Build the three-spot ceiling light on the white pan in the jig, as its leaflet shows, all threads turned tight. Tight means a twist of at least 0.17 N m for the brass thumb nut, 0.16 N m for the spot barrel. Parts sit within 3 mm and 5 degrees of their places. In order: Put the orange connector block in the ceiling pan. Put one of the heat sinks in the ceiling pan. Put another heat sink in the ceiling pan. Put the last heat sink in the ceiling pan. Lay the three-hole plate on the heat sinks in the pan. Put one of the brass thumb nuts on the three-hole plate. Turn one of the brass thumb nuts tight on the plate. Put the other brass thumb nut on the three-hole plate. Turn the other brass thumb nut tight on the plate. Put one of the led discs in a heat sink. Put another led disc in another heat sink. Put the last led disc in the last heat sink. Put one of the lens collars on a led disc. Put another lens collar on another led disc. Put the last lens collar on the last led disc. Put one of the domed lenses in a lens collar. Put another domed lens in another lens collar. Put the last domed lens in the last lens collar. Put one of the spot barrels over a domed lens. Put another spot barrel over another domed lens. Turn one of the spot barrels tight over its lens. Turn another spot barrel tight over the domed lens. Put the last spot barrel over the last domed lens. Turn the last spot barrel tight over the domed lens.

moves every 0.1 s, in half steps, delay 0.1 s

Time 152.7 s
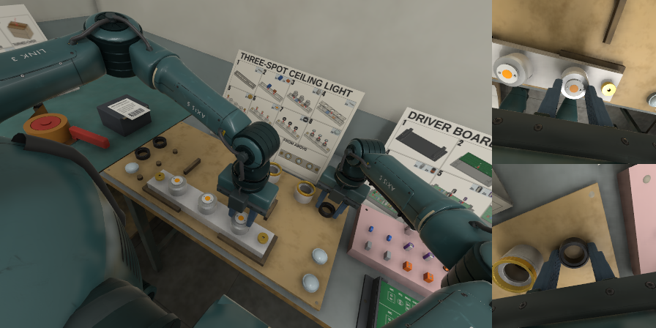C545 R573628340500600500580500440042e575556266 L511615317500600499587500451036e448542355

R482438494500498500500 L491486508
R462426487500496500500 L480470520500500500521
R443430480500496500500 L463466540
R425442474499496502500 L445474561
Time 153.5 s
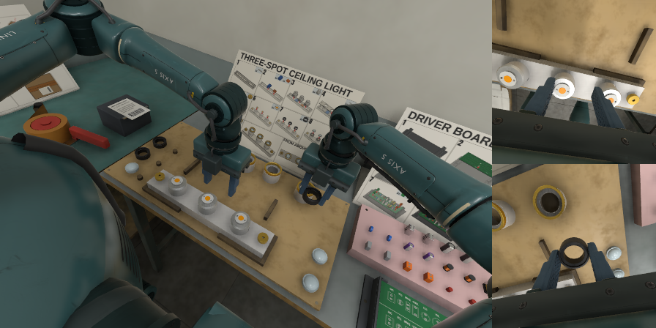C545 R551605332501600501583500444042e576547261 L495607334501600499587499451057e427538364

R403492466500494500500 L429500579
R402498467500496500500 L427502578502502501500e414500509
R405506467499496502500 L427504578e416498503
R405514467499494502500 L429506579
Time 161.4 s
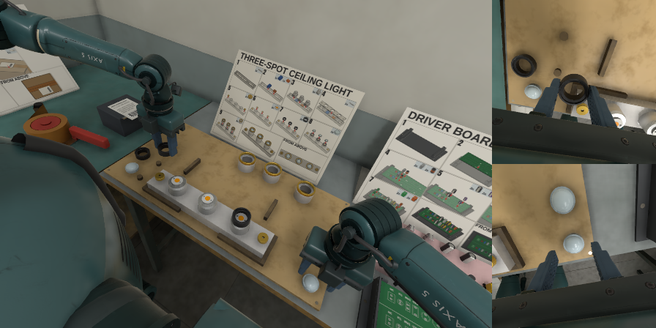C545 R552621291501600501587500451052e580553222 L459612363500600500587500450042e383542366

L545482416
L542488419
L534502433
L524512453e543496502
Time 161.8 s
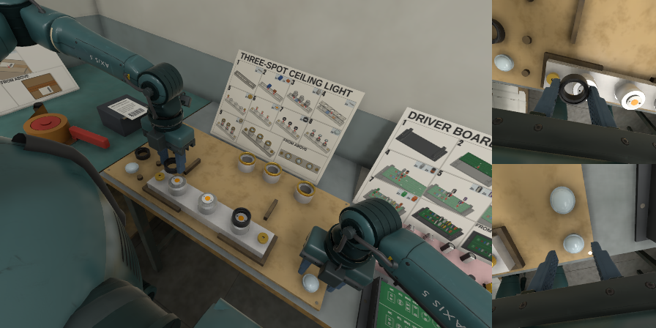C545 R552621291501600501587500451052e580553222 L468609345500600500587500450042e395540368

L513510475
hold
hold
hold
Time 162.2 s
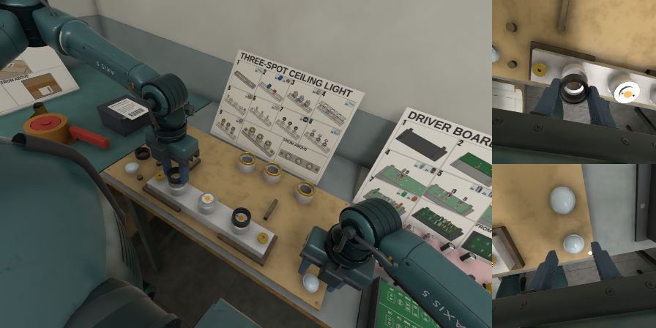C545 R552621291501600501587500451052e580553222 L470611340500600499587499450042e401539368

L502502501
L502506501
L499510502
L499510502
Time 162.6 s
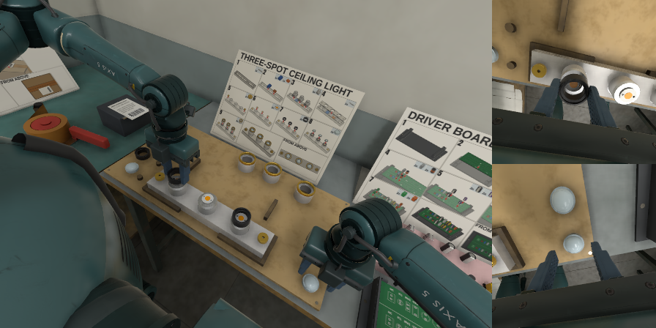C545 R552621291501600501587500451052e580553222 L470612341500600499587499450042e401540368

L500510500
L500510500
L500508500
L500508500
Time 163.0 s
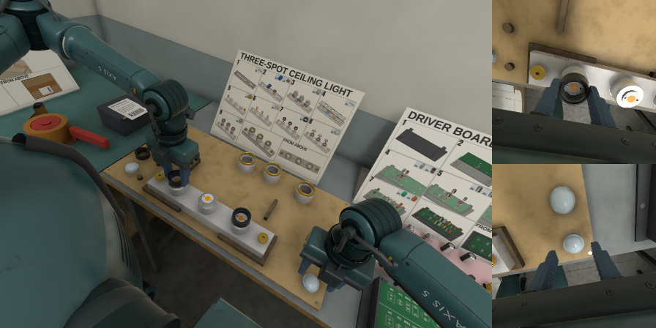C545 R552621291501600501587500451052e580553222 L470614341500600499587499450042e402541369

L500508500
hold
L500500500
hold
hold
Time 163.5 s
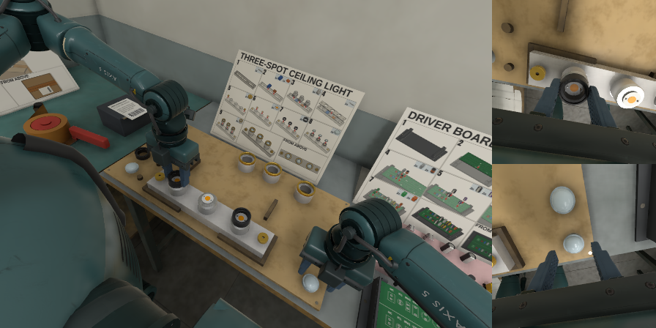C545 R552621291501600501587500451052e580553222 L470614341500600499587499450042e402541369

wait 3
L500498500
L500496500
L498496499
hold
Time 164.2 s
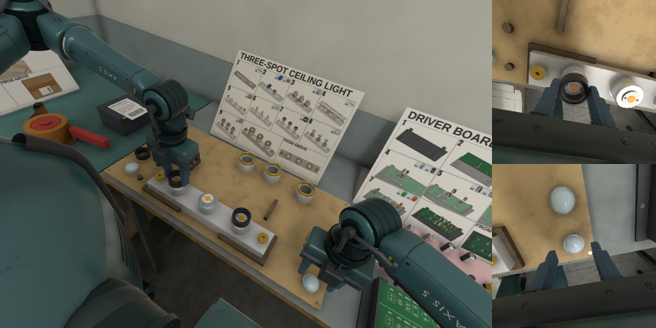C545 R552621291501600501587500451052e580553222 L470613341500600499587499450042e402541369

L500498500
hold
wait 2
L500502500
L501506498
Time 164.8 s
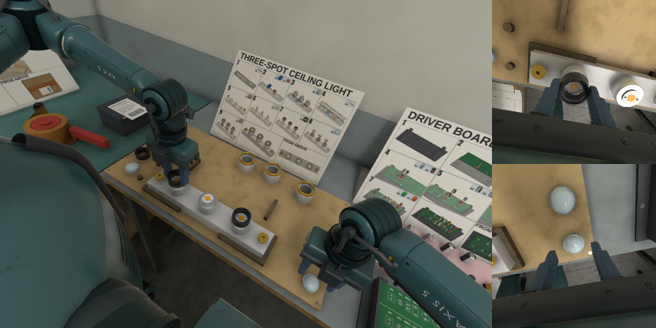C545 R552621291501600501587500451052e580553222 L470613341500600499587499450042e401541369

L501508498
L500508500
hold
L500502500
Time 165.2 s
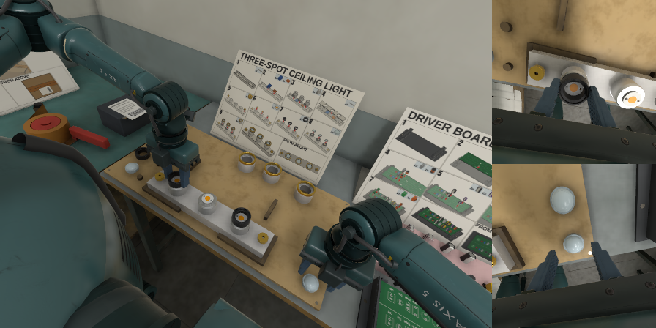C545 R552621291501600501587500451052e580553222 L470615340500600499587499450042e402542369

hold
hold
L500502500500500500510
L500502500500500500509
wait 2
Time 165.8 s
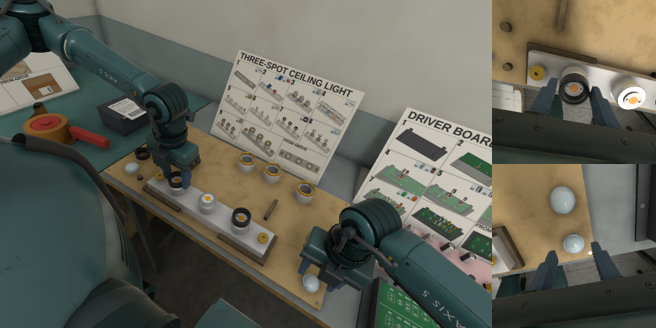C545 R552621291501600501587500451052e580553222 L470615340500600499587499450052e402542369

L498486503
L495462506
L478456523500500500506
L449470549
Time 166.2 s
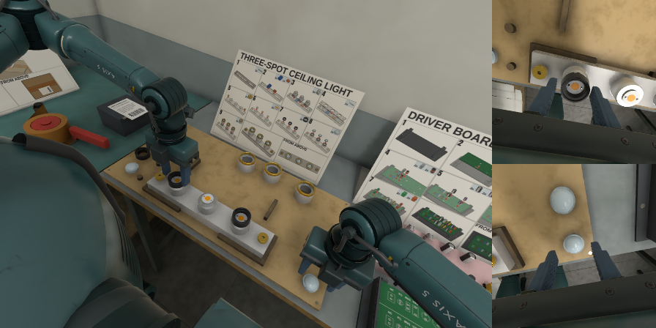C545 R552621291501600501587500451052e580553222 L470611341500600499587499450051e400540368

L430488570
L424502576
L425512574e418510477
L425520574
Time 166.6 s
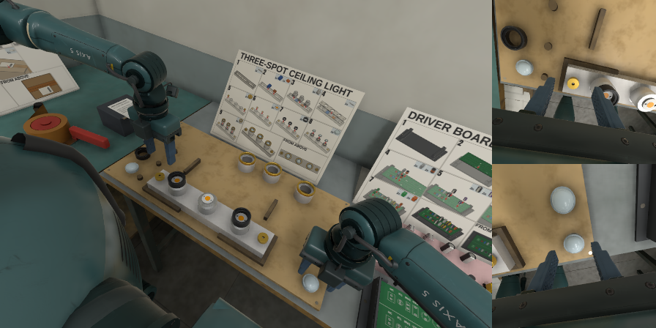C545 R552621291501600501587500451052e580553222 L456607355501600499587499450057e382541366

L429528572
L432540569
L444548556
L463552537502500501500
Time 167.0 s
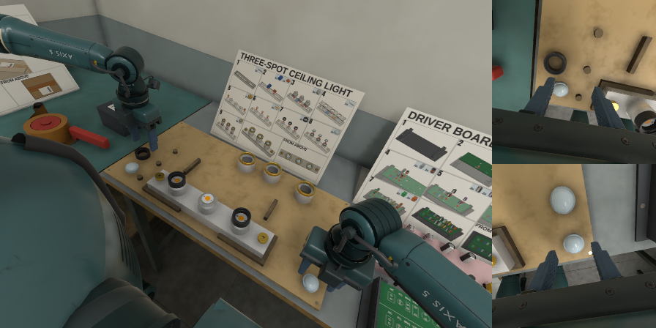C545 R552621291501600501587500451052e580553222 L441614371501600499587499450057e367545360

L480540520
L491518508
hold
hold
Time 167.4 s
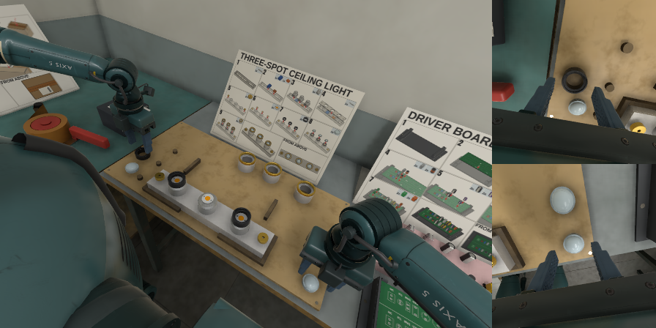C545 R552621291501600501587500451052e580553222 L435622376500600500587499450057e364548359

hold
hold
L501500498
hold
L503500500
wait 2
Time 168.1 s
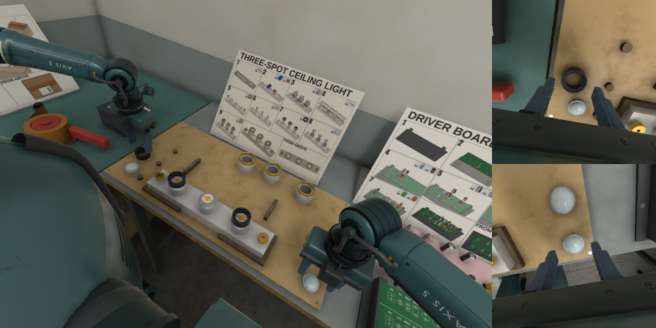C545 R552621291501600501587500451052e580553222 L436622376500600500587500450057e364548359

hold
R500518500 L498518499
R500534500 L498534499
R500534500 L500536500
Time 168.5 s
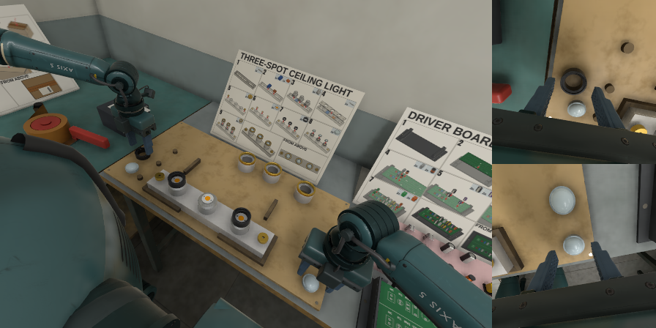C545 R552623292501600501587500451052e580553222 L436624376500600500587500450057e364549359

R500528500 L502528501e505502504
R500516500 L499516502
L500504500
R500500500
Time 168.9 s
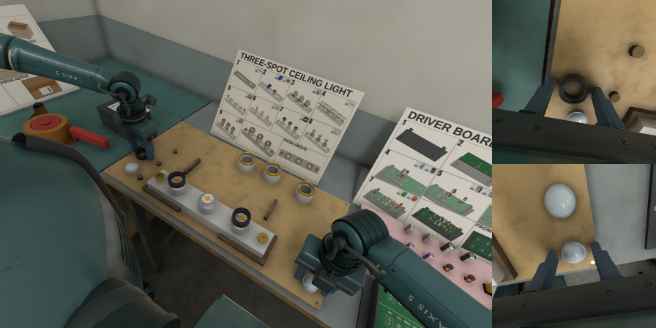C545 R552628292501600501587500451052e580555224 L436629376500600500587499450057e366550360

L500502500
R500500500500500500460 L500502500500500500460
R500500500500500500460 L500500500500500500460
R500500500500500500460 L500500500500500500460
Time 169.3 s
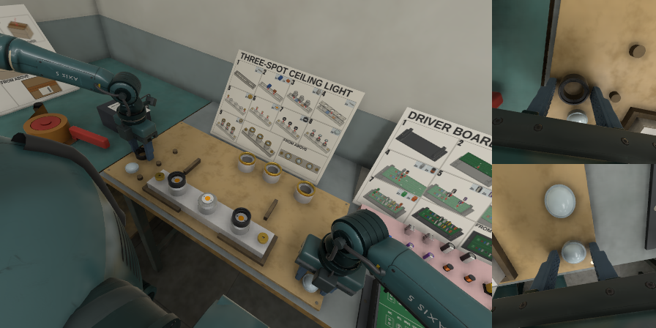C545 R552628292501600501587500451042e580555224 L436630376500600500587499450048e366550360

R500500500500500500463 L500500500500500500460
L500500500500500500490
L500500500500500500490
L500500500500500500490
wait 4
L501474498
L508448493
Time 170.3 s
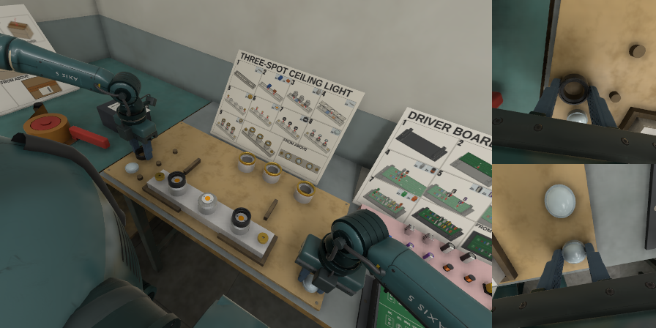C545 R552628292501600501587500451034e580555224 L436630376500600500587499450042e366550360

L525434479
L546432462
L562440449
L572454439e564468525
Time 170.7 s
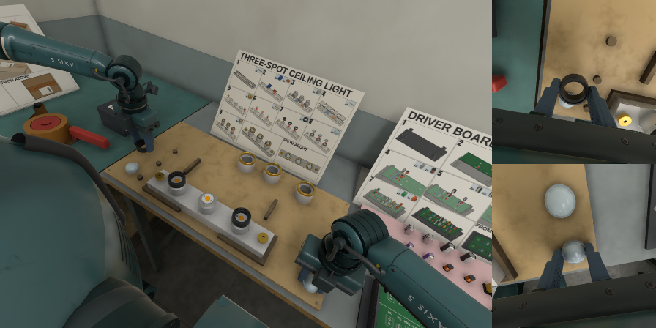C545 R552628292501600501587500451034e580555224 L441616371500600500587500450042e368546361

L579468434
L583474432
L581482431
L581488431
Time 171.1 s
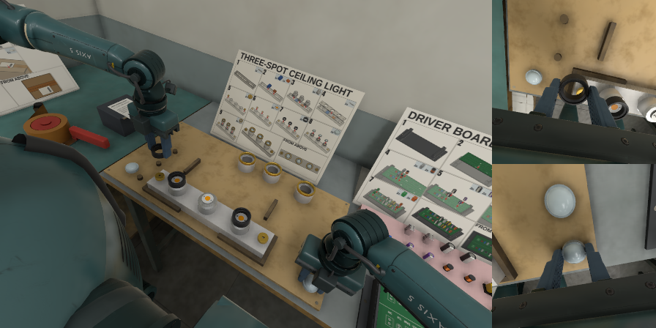C545 R552628292501600501587500451034e580555224 L458608357500600500587500450042e384540366

L584492430e600486509
L583498432e600486502
L583504432e604494495
L579510434e601502488
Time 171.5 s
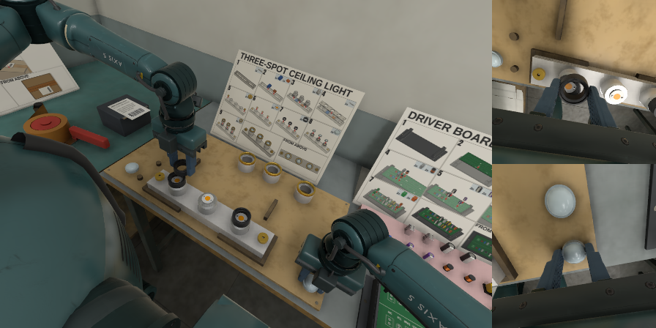C545 R552628292501600501587500451034e580555224 L476606342500600500587500450042e406537368

L565518446
L546524462
L523516479
hold
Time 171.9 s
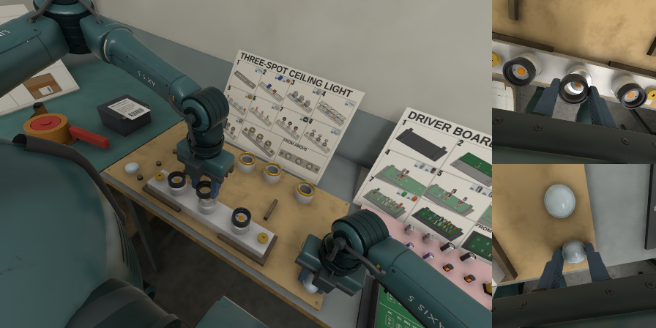C545 R552628292501600501587500451034e580555224 L490610329500600500587500450042e425539365

L500500500
hold
hold
hold
L499500502
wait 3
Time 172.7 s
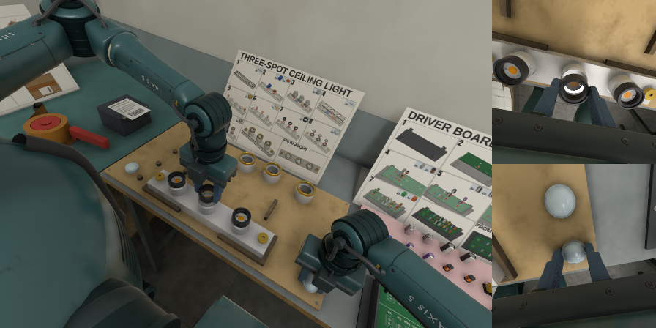C545 R552628292501600501587500451034e580555224 L491611329500600500587500450042e426539365

L499502502
L499506502
L500510500
L500510500
L500508500
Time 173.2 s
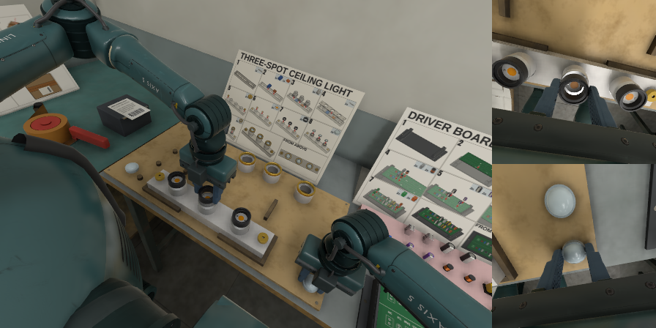C545 R552628292501600501587500451034e580555224 L490612329500600500587500450042e426540365

L500508500
L501510498
L501510498
L500500500
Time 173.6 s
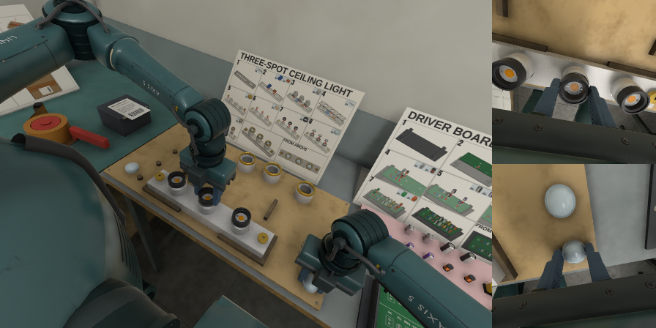C545 R552628292501600501587500451034e580555224 L490614329500600500587500450042e426541365

hold
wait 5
L500498500
L500496500
L501496498
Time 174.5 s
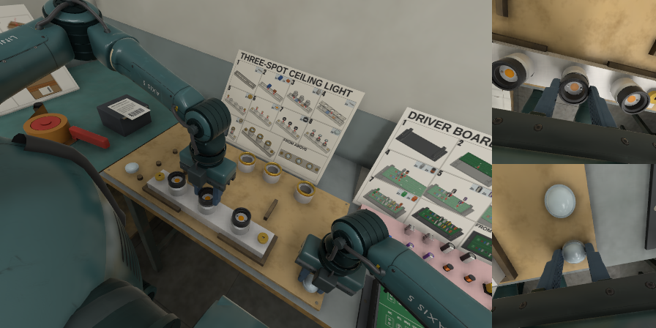C545 R552628292501600501587500451034e580555224 L490613329500600500587500450042e426541365

hold
L500498500
hold
hold
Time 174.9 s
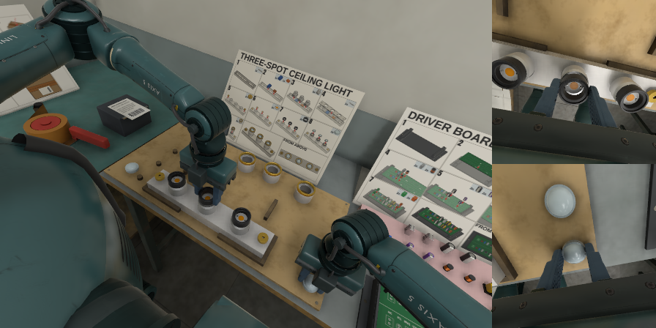C545 R552628292501600501587500451034e580555224 L491613329500600500587500450042e426541365

hold
L500502500
L500506500
L500510500
L500510500
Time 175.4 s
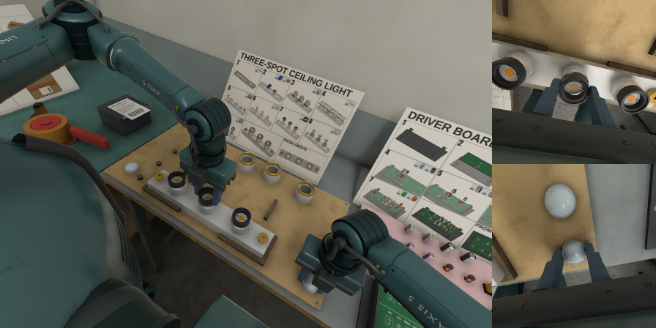C545 R552628292501600501587500451034e580555224 L490614329500600500587500450042e426541365

L500508500
hold
hold
R495478504 L500502500500502500510
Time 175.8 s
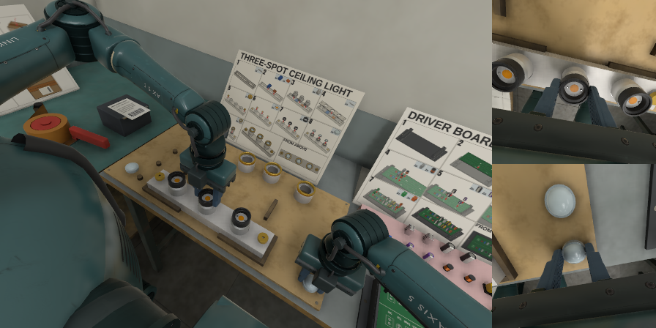C545 R552628292501600501587500451034e580555224 L490615329500600500587500450042e427542365

R486456509 L500502500500502500509
R465444524
R441444539 L500496500
R427448548 L497476500500498500500
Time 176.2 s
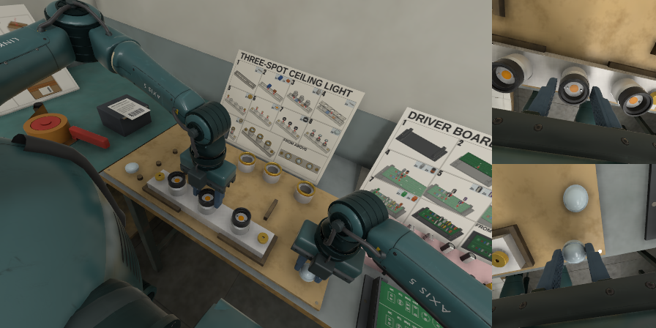C545 R547619295501600501587500451034e580553227 L490615329500600500586500450051e427542365

R422452552 L488458506
R421456553e489474602 L462460521500496500500
R421462553e481472603 L433474537500492500500e417484515
R417466555e473478604 L417486545498490499500e400486513
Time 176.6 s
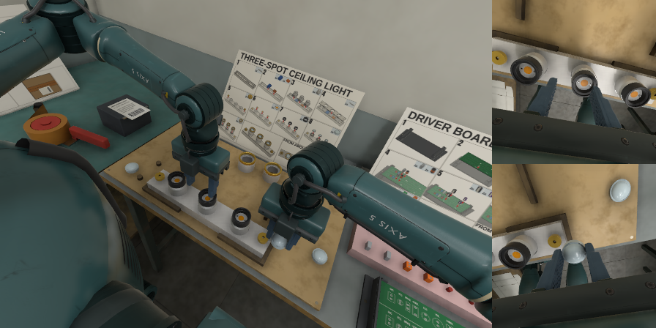C545 R529608307501600501587499451034e580549248 L485608332500600500588500452051e421539366

R421474553e467484598 L414494549500490500500
R435492544e465492581 L413504547499490502500
R451504533 L413506547499490502500
R474506518 L413510547502488501500
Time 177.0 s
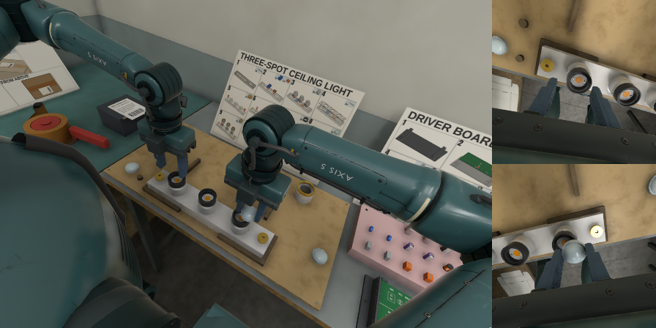C545 R513604317501600501587500451034e573545269 L466607343501600499591499459051e398537368

L414514549502488501500
L417518545499490502500
L415526544499490502500
L419534545502490501500
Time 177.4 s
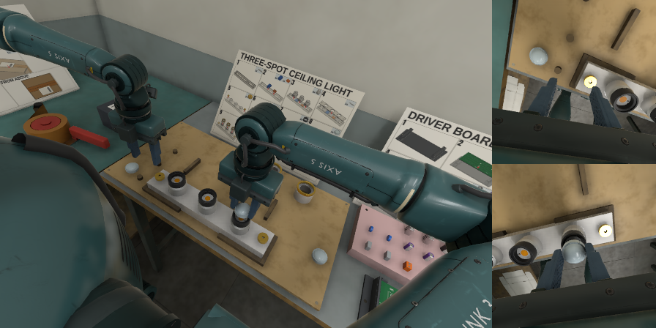C545 R511605319501600501587500451034e571545273 L447610353501600499594499467051e375542363

L429542539502490501500
L448546526500492500500
L469544515
L487528508502498501500e495502496
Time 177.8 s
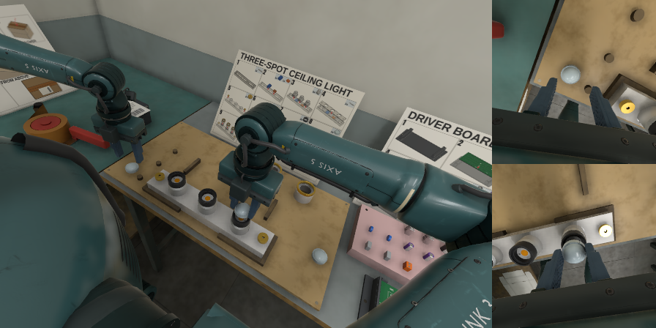C545 R511605319501600501587500451034e571545273 L433619360501600499596499473051e360548356

hold
R500500500
hold
hold
hold
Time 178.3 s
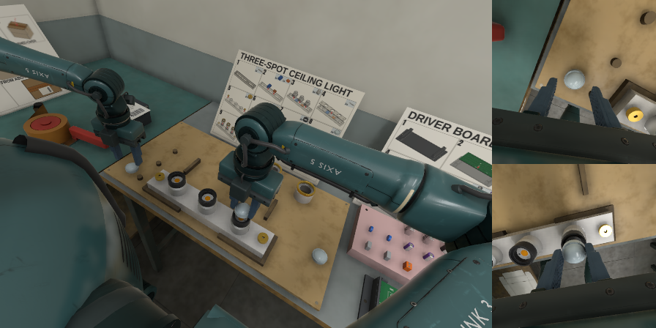C545 R511605319501600501587500451034e571546273 L432622361500600500596500474051e359548356

R500502500
R500508500
R500510500
R500512500
R500512500
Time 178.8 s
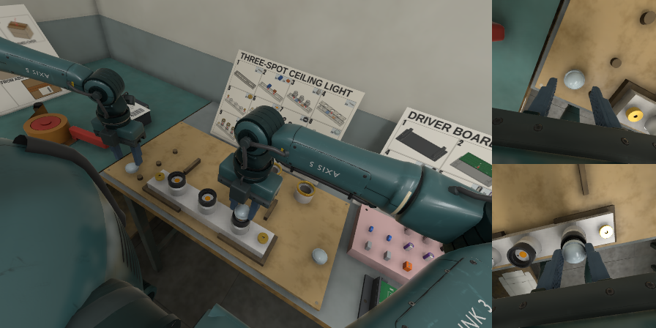C545 R511607319501600501587500451034e571547273 L432622361500600500596500474051e359548356

R500512500
R500510500
R500510500
R500508500
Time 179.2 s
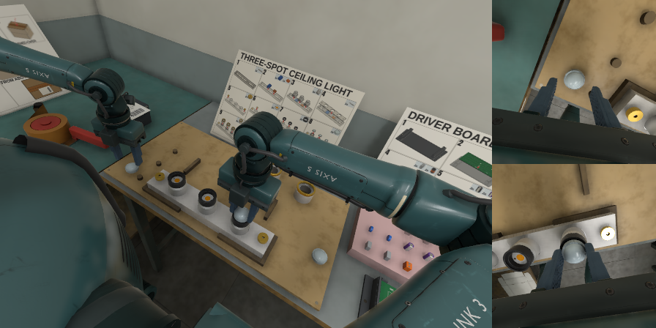C545 R511609319501600501587500451034e571548273 L432622361500600500596500474051e359548356

hold
R500500500
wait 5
R500500500500500500510 L500518500
L500534500
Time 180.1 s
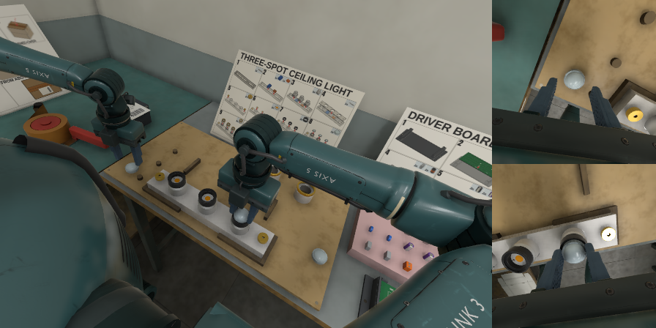C545 R511610319501600501587500451034e571548273 L432623361500600500596500474051e359549356

L500536500
R502496501 L500528500
R508476499 L500514500
R521458495500500500506 L500506500500500500460
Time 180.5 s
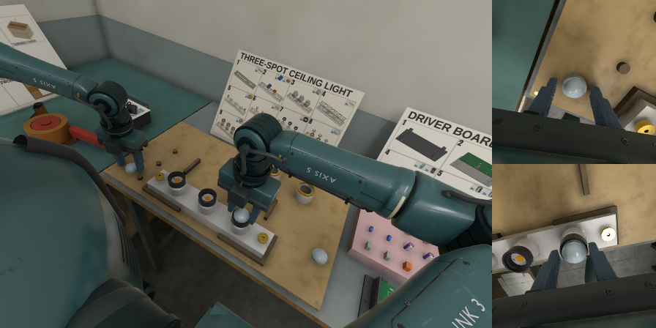C545 R512609319501600501587500451044e571548273 L432629361500600500596500474051e360550357

R555464486 L500500500500500500460
R588484478 L500500500500500500460
R605500473 L502498501500500500463
R606512474 L500500500
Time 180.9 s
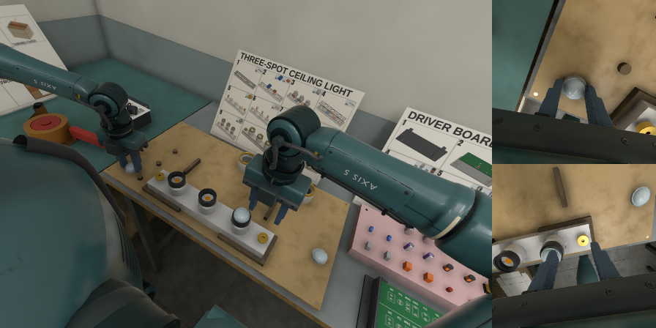C545 R526603315500600501587500451050e576546262 L433629361500600500596500473034e361551357

R603522475
R601530475
R597542477e507514433
R587554480e502512450
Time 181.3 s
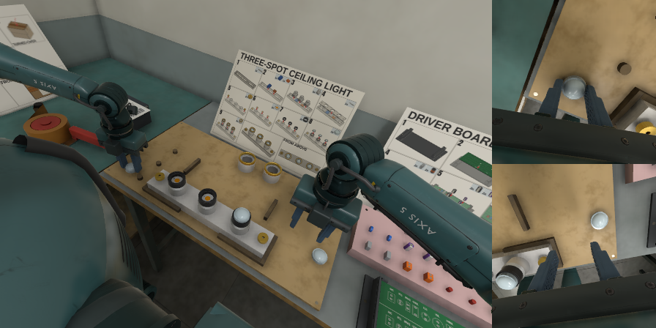C545 R549608310500600501587500451050e581550243 L432629361500600500596499474034e361551357

R561558485
R534554491
R514534495
hold
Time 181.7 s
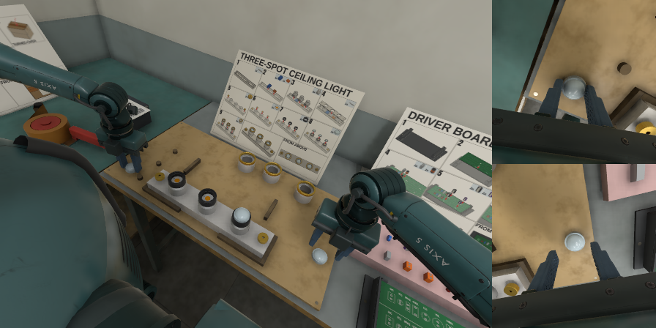C545 R561620307500600501587500451050e581554235 L432629361500600500596500473034e361551357

hold
hold
hold
R499516502 L504480498
R499534502 L511458496500502500500
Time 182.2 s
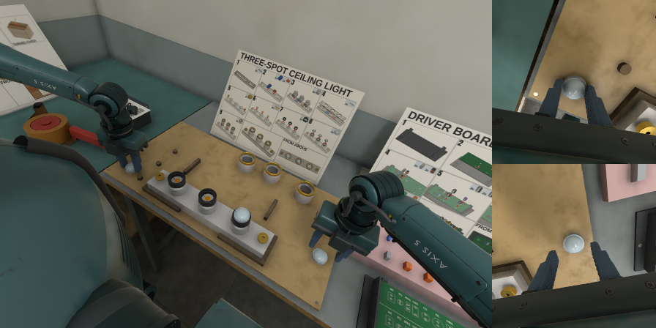C545 R561621307501600501587500451050e581554235 L432629361500600499596500474034e361551357

R500536500 L530448483500508500500
R500528500 L554444470500512500500
R502516501 L567446463500514500500e563464532
R502506501500500500460 L571450461500516500500
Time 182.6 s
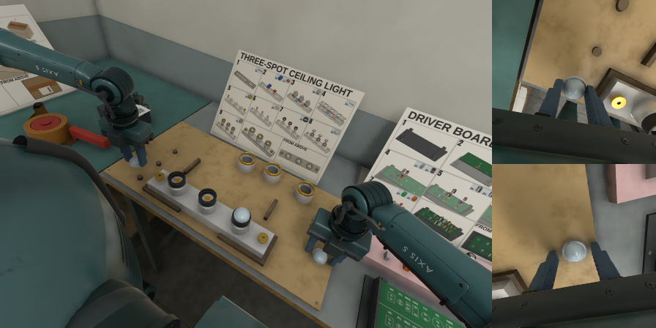C545 R561628307501600501587500451050e581556236 L441617356500600500595500467034e365547359

R500500500500500500460 L575454459500516500500
R498500499500500500460 L578460458500516500500
R500500500500500500460 L579466457498514499500
L577474457498514499500
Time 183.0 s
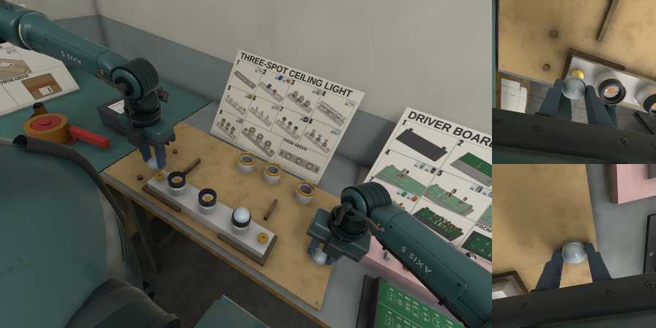C545 R561628307501600501587500451035e581556236 L458608347500600500590500456034e383540366

L562490466500512500500
L545504476500508500500e556494504
L525506486e529496501
hold
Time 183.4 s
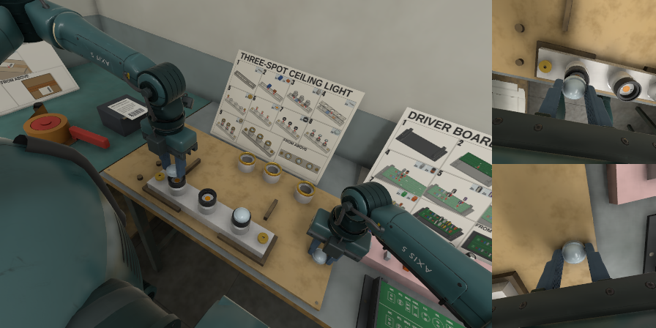C545 R561628307501600501587500451034e581556236 L470606340500600500586500449034e400537368

hold
hold
L500502500
L500506500
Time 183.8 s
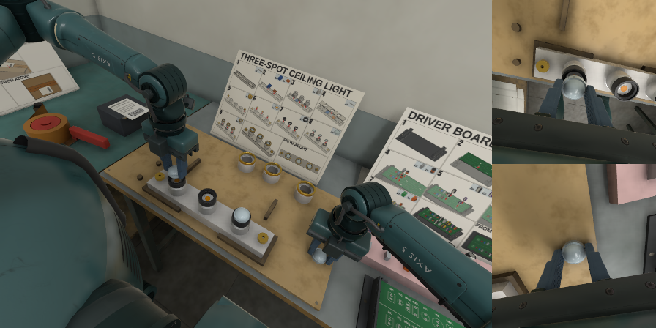C545 R561628307501600501587500451034e581556236 L470606340500600500586500450034e401537368

L499510502
L499510502
L500510500
L500512500
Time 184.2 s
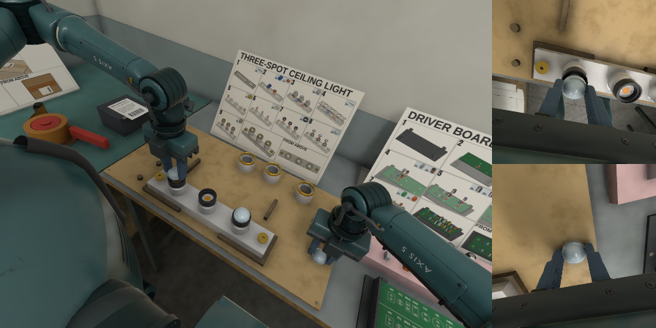C545 R561628307501600501587500451034e581556236 L470608340500600500586500450034e401538368

L500512500
L500512500
L500510500
L500506500
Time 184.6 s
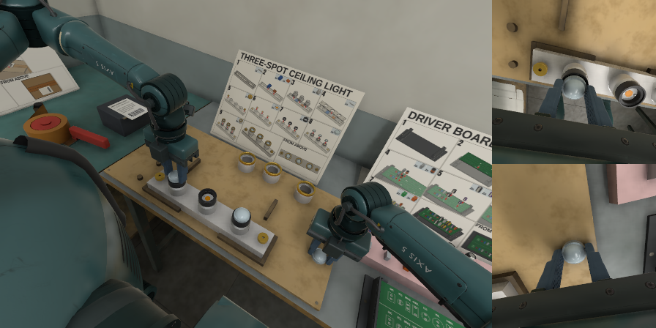C545 R561628307501600501587500451034e581556236 L470611340500600500586500449034e401539368

hold
hold
R497474500 L500500500500500500510
R492446501
R470430510
